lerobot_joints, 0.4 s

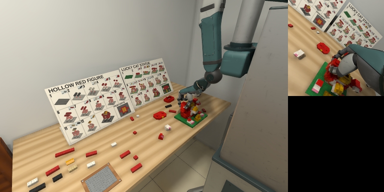R joints -92 66 128 -52 7, 29 389 104, -7 1 -100, 6 100 0, 8, tips 17 30 124, 25 62 126, 7 45 63. Torso joints 925. Base. Camera -590 40 533, 59 66 -47, 74 -68 -3
{"j1.pos": -91.9, "j2.pos": 66.0, "j3.pos": 128.3, "j4.pos": -51.6, "j5.pos": 6.7, "grip.pos": 8, "thumb_x.pos": 17.2, "thumb_y.pos": 30.3, "thumb_z.pos": 124.1, "index_x.pos": 24.6, "index_y.pos": 62.0, "index_z.pos": 125.5, "middle_x.pos": 6.7, "middle_y.pos": 44.7, "middle_z.pos": 62.6, "t1.pos": 924.9, "forward.pos": 0.0, "left.pos": 0.0, "turn_left.pos": 0.0}

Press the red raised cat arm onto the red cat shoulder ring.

{"j1.pos": -92.3, "j2.pos": 65.1, "j3.pos": 129.0, "j4.pos": -51.5, "j5.pos": 6.5, "grip.pos": 0, "thumb_x.pos": 17.1, "thumb_y.pos": 33.1, "thumb_z.pos": 123.3, "index_x.pos": 23.6, "index_y.pos": 59.7, "index_z.pos": 124.6, "middle_x.pos": 6.7, "middle_y.pos": 44.7, "middle_z.pos": 62.5, "t1.pos": 924.3, "forward.pos": 0.1, "left.pos": 0.0, "turn_left.pos": 0.0}
